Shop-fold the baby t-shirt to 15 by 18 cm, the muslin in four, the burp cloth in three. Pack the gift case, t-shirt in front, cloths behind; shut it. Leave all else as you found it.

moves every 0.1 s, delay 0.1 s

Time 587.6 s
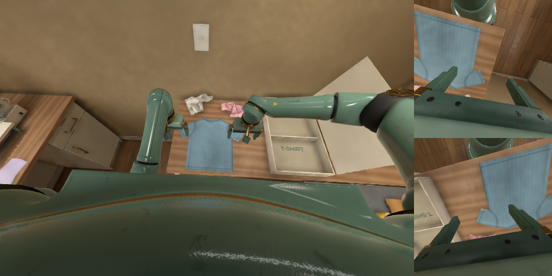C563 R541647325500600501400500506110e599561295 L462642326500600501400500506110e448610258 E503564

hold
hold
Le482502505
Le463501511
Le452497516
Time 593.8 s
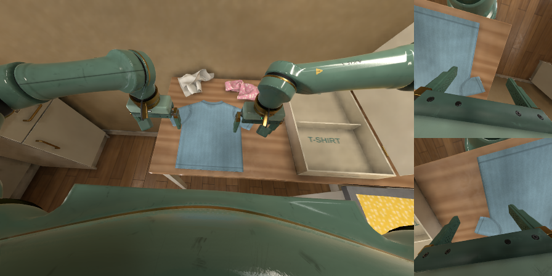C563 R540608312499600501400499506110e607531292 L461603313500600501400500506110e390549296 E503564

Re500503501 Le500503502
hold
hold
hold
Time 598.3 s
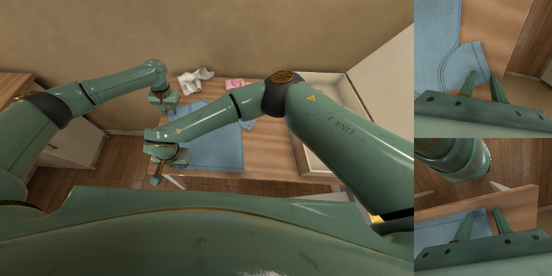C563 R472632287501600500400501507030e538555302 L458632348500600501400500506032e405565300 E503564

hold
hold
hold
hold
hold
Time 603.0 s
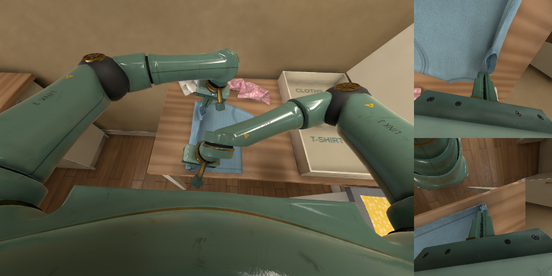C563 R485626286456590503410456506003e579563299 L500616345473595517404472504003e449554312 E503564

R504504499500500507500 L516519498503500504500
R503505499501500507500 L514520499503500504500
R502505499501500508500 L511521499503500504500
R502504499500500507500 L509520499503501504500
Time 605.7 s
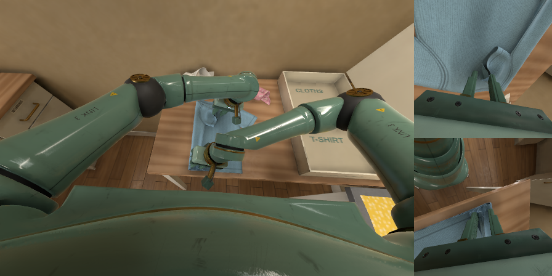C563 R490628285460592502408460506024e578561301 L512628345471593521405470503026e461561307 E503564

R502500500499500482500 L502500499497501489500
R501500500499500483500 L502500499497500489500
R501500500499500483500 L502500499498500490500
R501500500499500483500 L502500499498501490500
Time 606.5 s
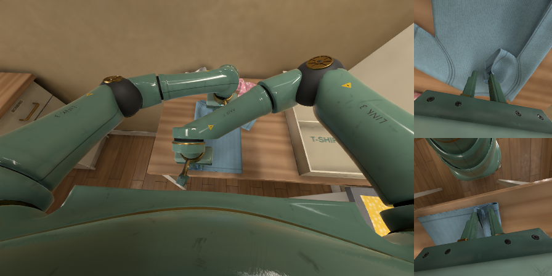C563 R491628286508600499401508507024e552549306 L514628344501599514400500506026e447564308 E503564

R517501498500500496500 L518501498500500494500
R517501499500500496500 L518501498500500493500
R516501499500500496500 L517501499500500493500
R515500498499500496500 L515500499500500494500
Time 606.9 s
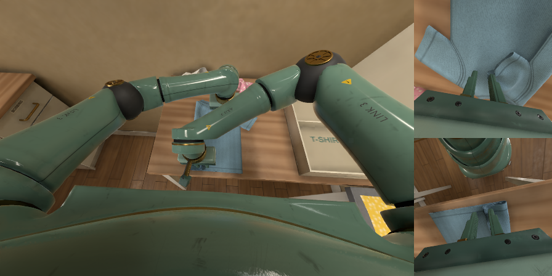C563 R497629285514599499401514507024e554547306 L520629344510599513401510506026e449566307 E503564

R513496498 L512496498500500496500
R511492499500500499500 L508492497
R509490499e510496501 L505489498
R509490499 L504489498
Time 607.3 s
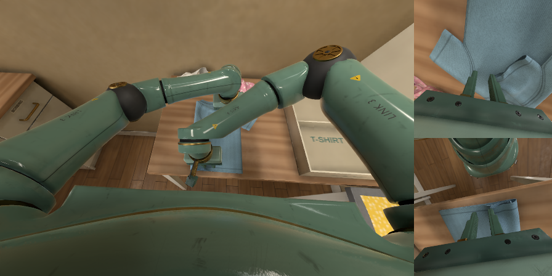C563 R503627285517599499402517507024e557545307 L525627343515598513401514506026e451566307 E503564

R509491499 L504489498
R508491499 L504490498
R505494499
L500498499
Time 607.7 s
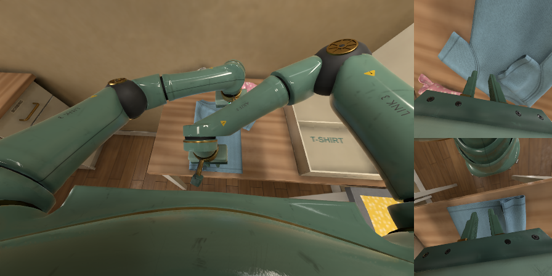C563 R506623285517599499402517507024e561543307 L526623342515598513401514507026e451564308 E503564

hold
hold
R518494504500500502500 L487493492498500502500
R535488508500500505500 L474487484496500504500
R543484510500500506500 L468484481496500505500
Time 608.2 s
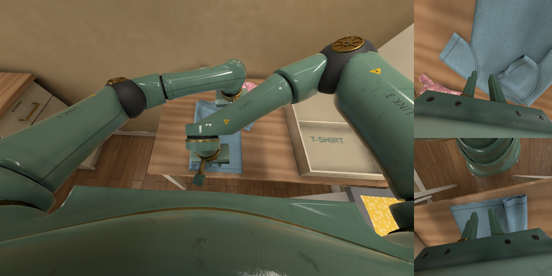C563 R511621286515599499401515507024e570540307 L523621340513598512401513506026e447563309 E503564

R542485509500500506500 L468485480495500506500
R543485510500500506500 L466485480495500506500
R543485510500500505500 L466485480495500506500
R543484510500500505500 L466484480494500506500
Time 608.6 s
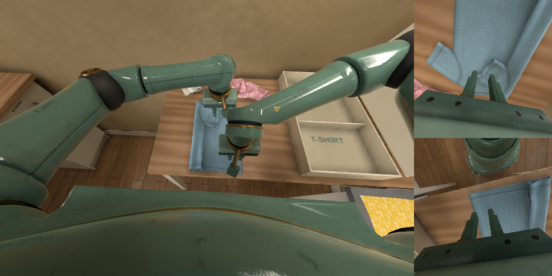C563 R529615290506600499400506506024e595533299 L509615332506600506400506506026e435558311 E503564

R541486511500500505500 L469485479494500505500
R533492520 L482492474
R523499529500500501500 L497499468498500502500
R518503535 L505502466e504502500
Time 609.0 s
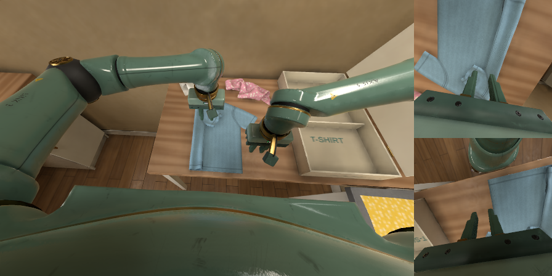C563 R544611297500600500400500506024e611529289 L500611323501600501400501506026e428554312 E503564

R517503536 L507503466
R517503535 L507503466
R517503534 L507502466
R517503534 L507502466
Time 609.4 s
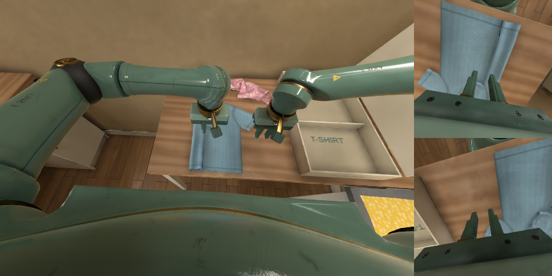C563 R551612312500600499400500506024e613529287 L503612309500600500400500505026e431555312 E503564

R516502532 L507503468
R510501521 L505501479
R504500508
hold
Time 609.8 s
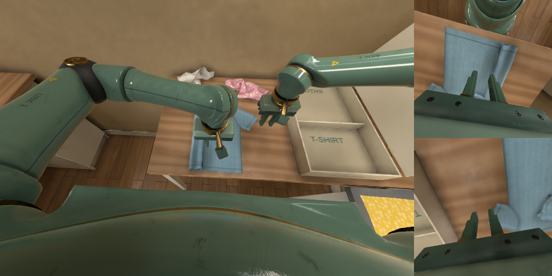C563 R556613323500600499400500506024e612529287 L505613299500600500400500506026e434555312 E503564

L499500500
hold
hold
hold
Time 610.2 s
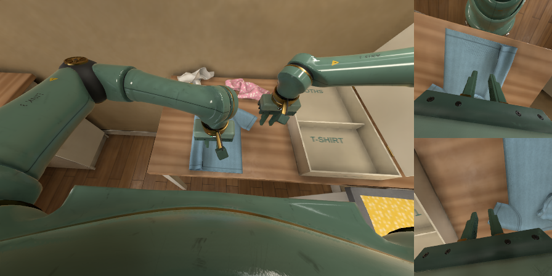C563 R556613323500600500400500506024e612529287 L505613299500600500400500505026e434555312 E503564

R499499499
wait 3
R498506508 L513506492e514508499
R496512517500500500504 L525512484e528513497
R495515522 L531515481e534514496
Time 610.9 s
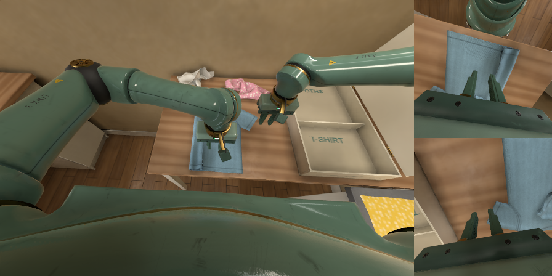C563 R556615326500600499400500506028e610530289 L510615296500600500400500505026e440557311 E503564

R495515522 L530514481e533512494
R495515521 L530514481e533512492
R495514521501500500504 L530514481501500499504e532512490
R495514522 L530514481e531512489
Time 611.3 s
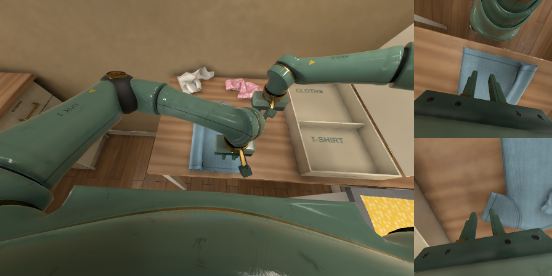C563 R553622335500600499400500506032e604535294 L522622288500600500400500505030e453562308 E503564

R495513521 L528513481e529512488
R496508513 L518508488
hold
hold
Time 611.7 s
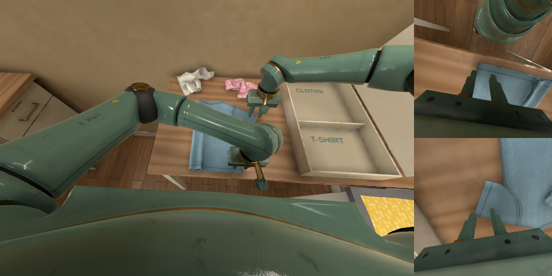C563 R552625341500600499400500506032e599538297 L530625283500600500400500505030e461565305 E503564

R500500499
hold
hold
hold
R500503499 L500504499
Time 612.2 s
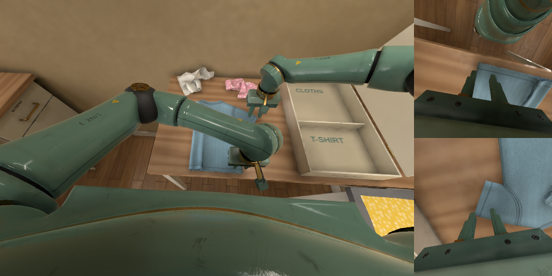C563 R552626341500600500400500506032e599538297 L530625283500600500400500506030e461565305 E503564

R501508499500500500496 L501509498500500500496
R501511500 L501511498
R500510500 L501510499
R500508500 L500508499
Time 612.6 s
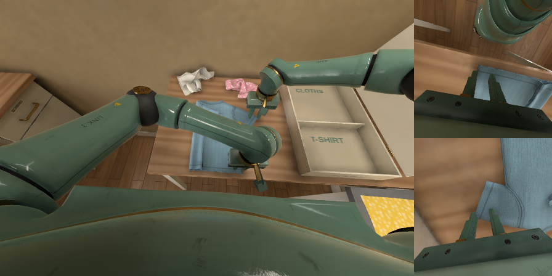C563 R552628341500600500400500506028e599540297 L530628283500600500400500506026e462567304 E503564

R500507499 L500507499
R500506499 L500506500
R500505500 L500506500
R500504499
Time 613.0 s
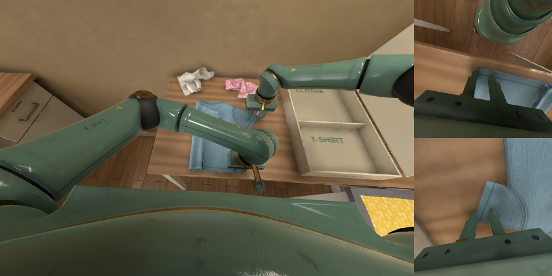C563 R552632341500600500400500506028e598542297 L531632283500600500400500506026e462570303 E503564

hold
hold
R499504500500500500494 L499501500500500500495
R498504500500500500490 L498501500500500500490
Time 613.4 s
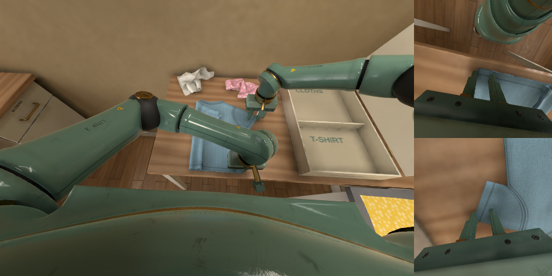C563 R552632341500600500400500506022e598542298 L530632283500600501400500506021e462570303 E503564

R498504499 L498501500
R498504499500500500497 L498502500499500500497
R497504499 L497501500
R497504499499500500495 L497501500500500500497
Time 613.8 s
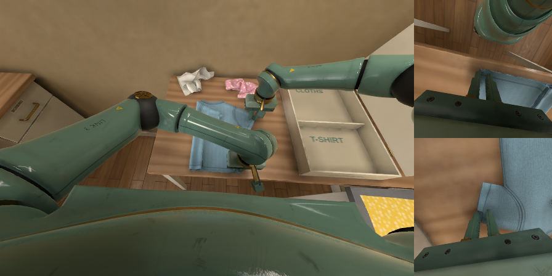C563 R551632341500600501400500506015e598542298 L530632283500600500400500506013e461570303 E503564

R497504499
R498504499500500500497 L498502500500500500497
R498504499 L497502500
R498504499500500500497 L497502500500500500497
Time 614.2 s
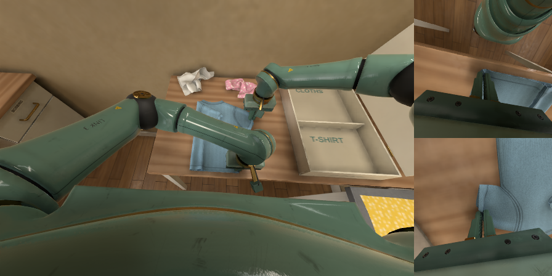C563 R551632341500600501400500506006e597542298 L529632283500600500400500506005e460570304 E503564

R497504499 L497502501
R497504499 L497502501
R497504499
R497504499 L497502500
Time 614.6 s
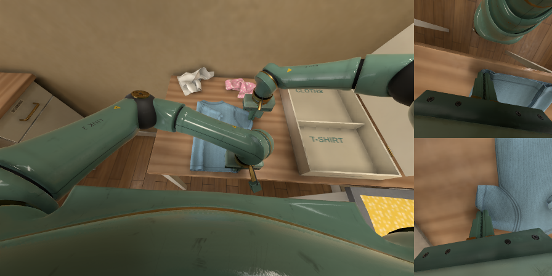C563 R550632341500600501400500506002e596542299 L528632283501600500400501506002e459570304 E503564

hold
hold
hold
hold
Le502494503
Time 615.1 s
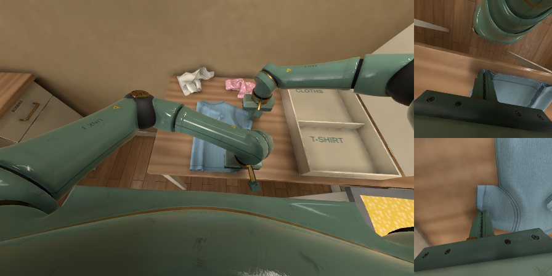C563 R549632341500600501400500506002e596542299 L528632283501600500400501506002e459570304 E503564

Le506479508
Le511467511
Le513462510
Le515461508
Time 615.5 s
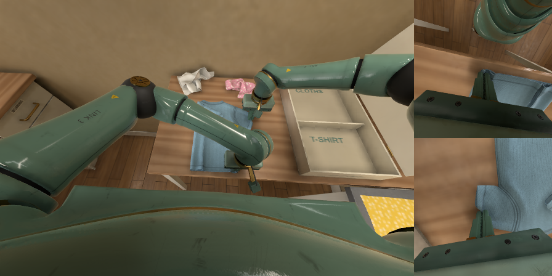C563 R549632341500600501400500506002e596542299 L528632283500600501400500506002e463558308 E503564

Le517461505
R498499499 L499500501499500498500e511468503
R495488500 L498496501499500493500e493482506
R491478501500500499500 L496493501499500489500e477495508
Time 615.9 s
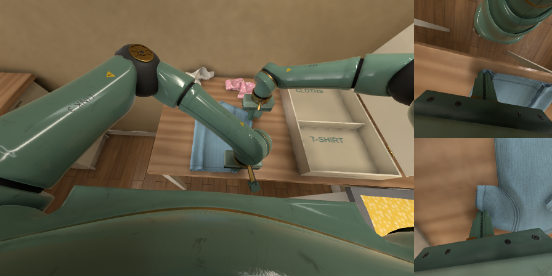C563 R549631341500600500400500506002e596542298 L528632283502600500400502506002e467546309 E503564

R488473501500500498500 L495491500499500488500e473500508
R485473500500500498500 L495491499499500489500
R483477500500500497500 L495492500500500491500
R480478502501500497500 L494492500500500492500
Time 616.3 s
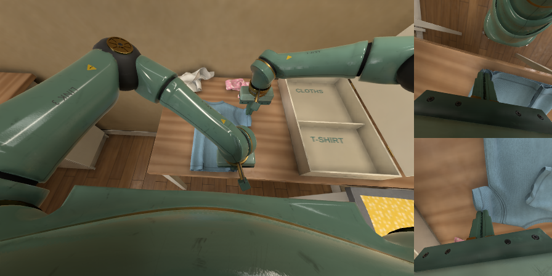C563 R543619341503600501400503506002e593534300 L526628283520598499402520506002e455545313 E503564

R477480502501500497500 L492493500499500493500
R476483501500500497500 L492494500499500493500
R474485502500500496500 L492495500500500493500
R473488502501500496500 L491495500500500493500
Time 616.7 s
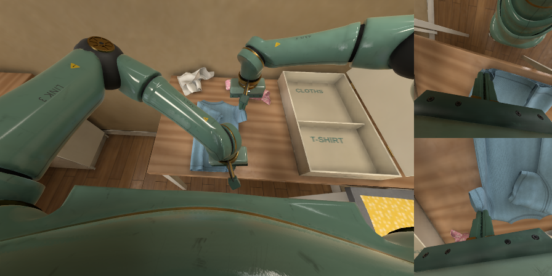C563 R533612342508600501401508507002e584530304 L522625283530595498405530506002e446546314 E503564

R471490502502500496500 L490496501500500493500
R471494502501500496500 L491497501499500494500
R471497502501500496500 L491498500499500494500
R472501501501500496500 L491499500500500494500
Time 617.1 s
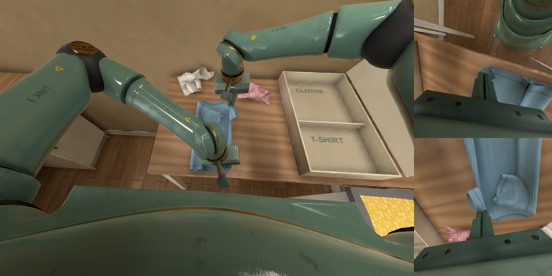C563 R521609343514599503401514507002e571528307 L519624283538592497408539506002e436549313 E503564

R472504501502500495500 L490500500500500494500
R472507502502500495500 L491501499500500495500
R473509502502499495500 L491502500500500495500
R476512501502499495500 L492503500500500494500
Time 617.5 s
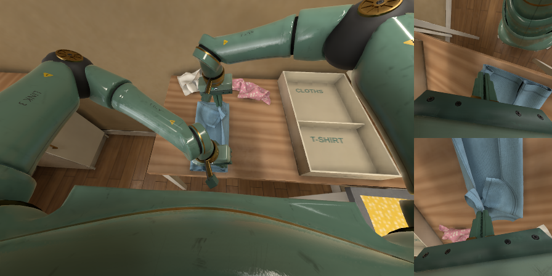C563 R510612344521598504402520507002e556531307 L515624283545589498411546506002e427552312 E503564

R479515501502500495500 L493504500499500494500
R481517501502500495500 L494504500499500495500
R483520501501500494500 L495505500500500495500
R485521501502500494500 L496505500500500495500
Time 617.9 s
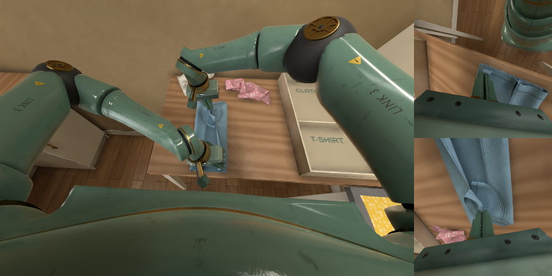C563 R501619344529596506404528508002e541538305 L512626284552585497415552505002e419556309 E503564

R489522501502499494500e474527490 L496506500500500495500
R492519500502499495500e481526490 L498506500500500495500
R497512500
R499503500
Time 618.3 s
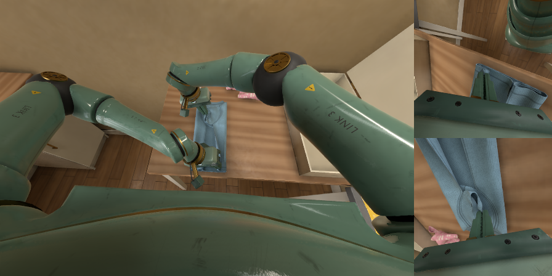C563 R498627345535593508406534508002e533547301 L511628284557582497418558505002e415560306 E503564

hold
hold
hold
R502499499 L502500499
R504499499 L504499499
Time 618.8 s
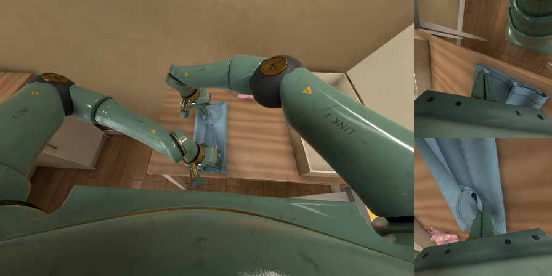C563 R498627345535593508406534508002e533547302 L511628284557582497418558505002e415560306 E503564

R505500499 L506499499
R505500500 L506500500
R505499500 L506500500
R505499499 L505500499
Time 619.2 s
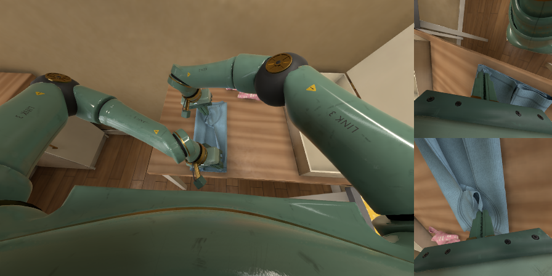C563 R500627345535593508406534508002e535546303 L514628284557582497418557505002e417560307 E503564

L503500499
hold
L500499500
hold
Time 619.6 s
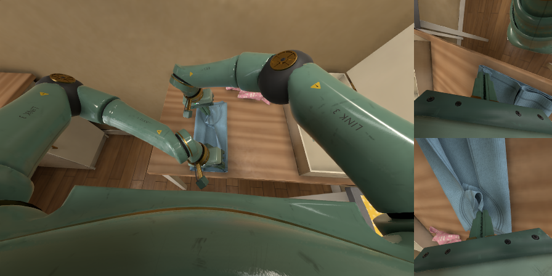C563 R501627345535593508406534508002e536546303 L515628284557582497418557505002e418561307 E503564

hold
hold
R499499500500500502515 L499499500499500503515
R497498500500500503500 L497497500498500506514
R497497500500500504500 L497496500498501508500
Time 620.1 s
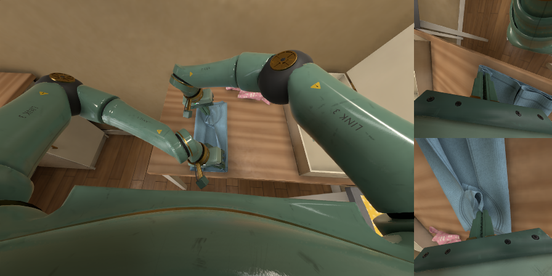C563 R501627345533594508406532508015e537545303 L514628284555583496417555505017e420558308 E503564

R496498500500500504509 L496496500498501509508
R496498500500500504500 L496496500498501509500e517480509
R496498499501500504500 L496497499499501509500e517479509
R498499499501500507500 L497499499500501512500
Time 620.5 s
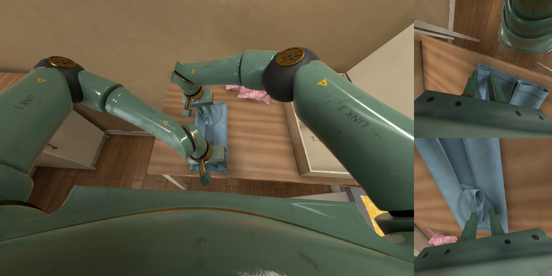C563 R499626345528596508404527508026e540545304 L513626284545589493411545504024e426550312 E503564

R499501499500499510500 L499500500500500516500
R501501500500499511500 L500501501500500518500
R500501500501500511500 L500502500500501518500
R499501499501500511500 L499502500500501517500
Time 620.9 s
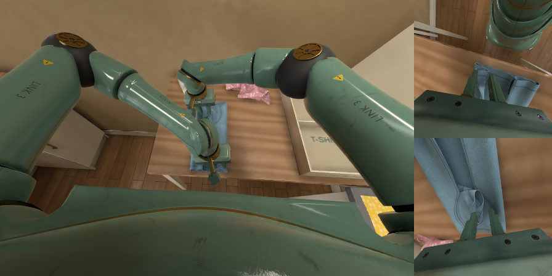C563 R498626345515598509401514507026e549545306 L512627284524597493403524505024e441542314 E503564

R499502499501499511500 L500501500501501517500
R500502499500499511500 L500501500501501518500
R499502499500500511500 L499501499501501517500
R494501500500500508500 L495501500500500512500
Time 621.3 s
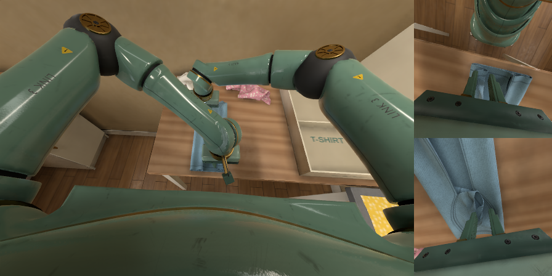C563 R498627345499599510400499506026e559547307 L512628284499600493400500506024e457536313 E503564

R488501500500500505500 L491500500500500507500
R483500500500500503500 L489500501500500503500
R483501500500500503500 L489501500500500503500
R485501500500499503500 L489501501500500503500
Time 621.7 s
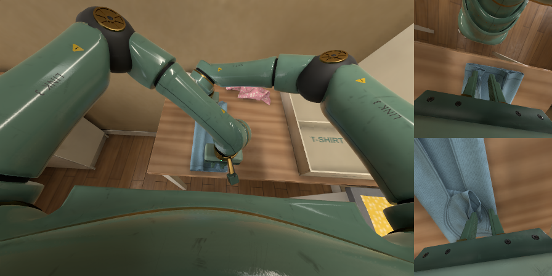C563 R493627345492599510401492507026e557549306 L508628284490599494401490506024e458535313 E503564

R485501499500499503500 L489501501501500503500
R484500500500500503500 L488500501501500503500
R484499500499500503500 L489500500500500503500
R491495501 L490496501499500500500
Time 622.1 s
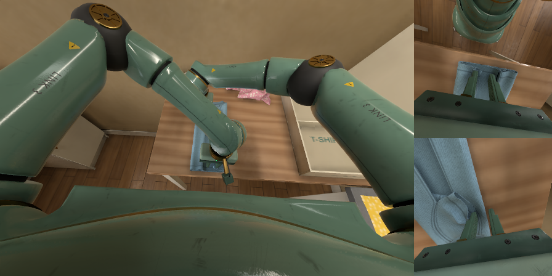C563 R488628345489599510401488506026e553550306 L504629285486599494401486506024e458534313 E503564

R498492500499500501500 L491493502499500497500
R501489500 L491490503499500495500
R502489500499500500500 L492490503499500494500
R502489501499500500500 L492490503499500494500
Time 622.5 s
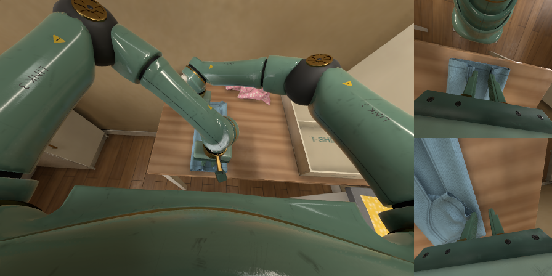C563 R485625345487599508401486506026e553548306 L500626286490599493401490506024e449531314 E503564

R501489501 L492490503499500495500
R501489501499500500500 L492489503499500495500
R502489500498500500500 L493490503499499495500
R501493500 L495494501
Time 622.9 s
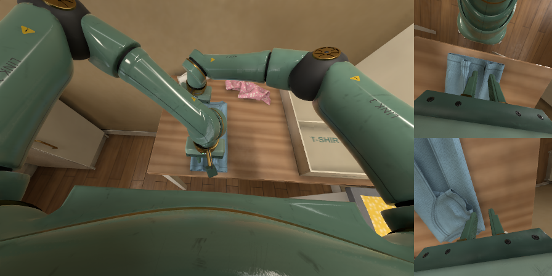C563 R486620346487599507401486506026e554546306 L497621287498600492400499506024e439529315 E503564

L498498500500500499500
hold
hold
R511495496 L495497502501507499500
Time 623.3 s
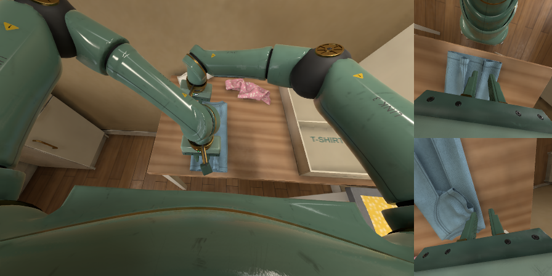C563 R486619346487599506401486506026e553546306 L496620288500600491400500506024e438529315 E503564

R522491494499500499500 L489495504501514498500
R528488493 L487494505501518497500
R527489493498500498504 L487494505501518497505
R527488493 L487494505501518498500
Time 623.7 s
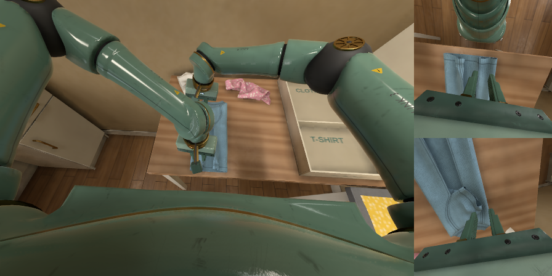C563 R495616343487599505401487507028e564541307 L492619290502600493403504525024e430528314 E503564

R527488493498500498500e526492498 L487494505501518498500
R528488492498500498500 L487493506502518497500
R527489492 L487493506502518497500
R526489493498499498500 L487494505501518498500
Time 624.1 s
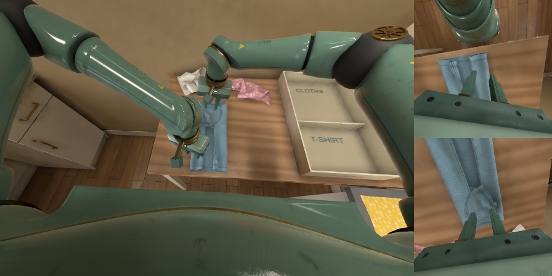C563 R506611341490599503401490507030e575538306 L486616292504600494413507549029e422527313 E503564

R527489493498500498504 L488494505501518498505
R527488493498500498500 L488494505501518497500
R527489493 L488494505501518497500
R526490491499500498500 L491496502502517498500
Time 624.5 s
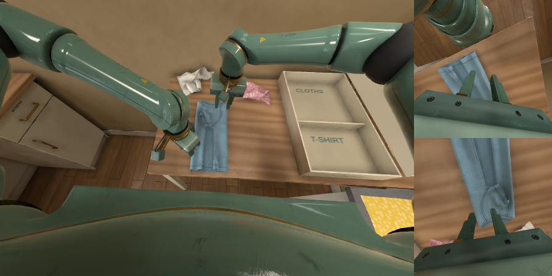C563 R517606338492600501401492506034e585533304 L481614294507600494430509571034e413527310 E503564

R527491489499500498500 L496498499503517498500
R527491488499500498500 L498500498503518498500
R528491488499500498500 L498500498503518498500
R528491487500500498500 L497500498503518499500
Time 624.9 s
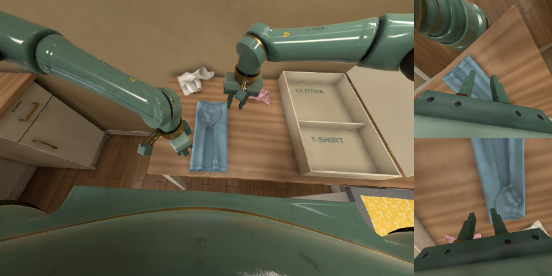C563 R528603334494600500400494506034e594530300 L479613294509600496450508586034e410528309 E503564

R528492487500500498500 L498500497503518498500
R527492488499500498500 L498500497503518498500
R527492488499500498500 L498499497503517498500
R527491488 L497499498503518498500
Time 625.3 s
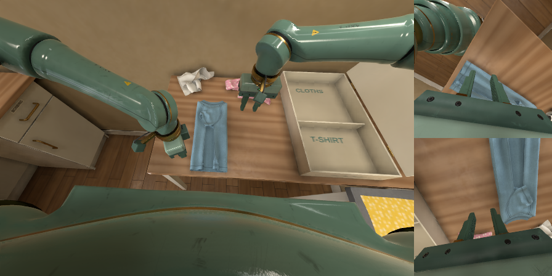C563 R538600329497600500400497506034e602527295 L478613294511599498471505596034e408529308 E503564

R527491488500500498500 L498500498503518498500
R527491488 L498500498503517498500
R525492489499500498500 L498500498503516498500
R516495493 L499499498502510499500
